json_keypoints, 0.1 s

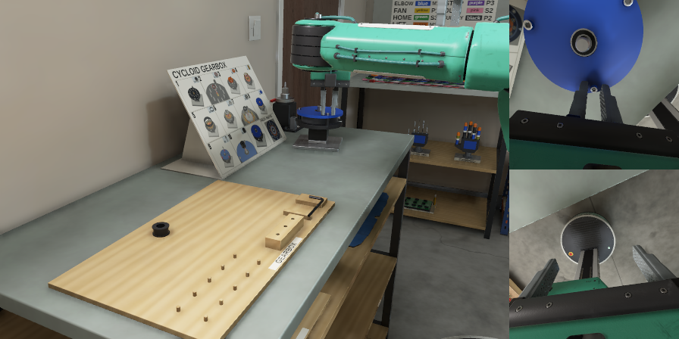R 347 -140 377, 0 1 -100, 0 -100 -1, 110. L 624 -35 123, 0 0 -100, -86 -52 0, 18. Base. Camera -23 1126 403, 59 -74 -33, -78 -62 0
{"right": {"points": [347.2, -141.0, 497.1, 347.0, -74.6, 377.9, 346.9, -204.5, 376.4]}, "left": {"points": [623.4, -35.2, 243.0, 607.5, -44.9, 122.9, 639.8, -25.4, 123.0]}, "base": [0.0, 0.0, 0.000]}

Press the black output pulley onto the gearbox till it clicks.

{"right": {"points": [347.0, -141.1, 497.2, 346.8, -74.6, 378.0, 346.7, -204.6, 376.4]}, "left": {"points": [623.3, -34.4, 248.0, 604.8, -45.7, 127.9, 642.3, -23.1, 128.0]}}
